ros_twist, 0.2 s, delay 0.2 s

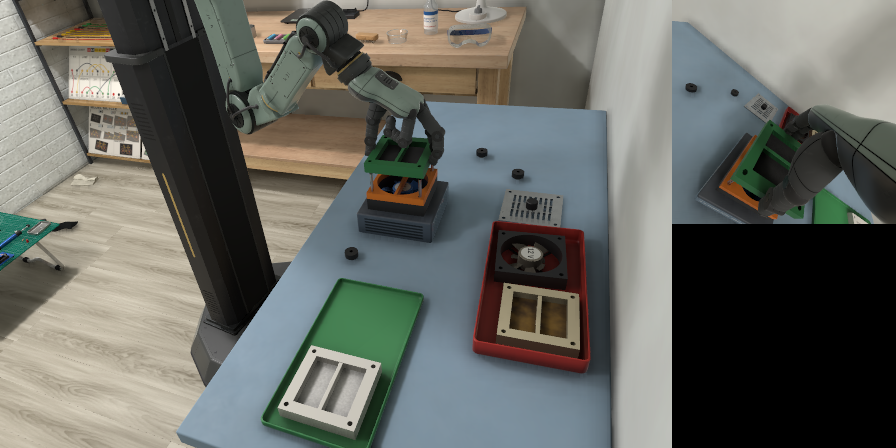R 511 -57 153, 2 -4 -100, 99 13 2, 107, tips 20 -5 149, 31 121 150, 8 120 150, -13 52 67. Camera 876 -818 623, -46 66 -60, 86 50 -12

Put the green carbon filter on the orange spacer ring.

twist: {linear: {x: -0.003, y: 0.000, z: -0.095}, angular: {x: 0.00, y: 0.00, z: 0.00}}
gripper: {position: 0.092}
thumb: {thumb_x: 0.000, thumb_y: 0.000, thumb_z: 0.000}
index: {index_x: 0.000, index_y: 0.000, index_z: 0.000}
middle: {middle_x: 0.000, middle_y: 0.000, middle_z: 0.000}
ring: {ring_x: 0.000, ring_y: 0.000, ring_z: 0.000}
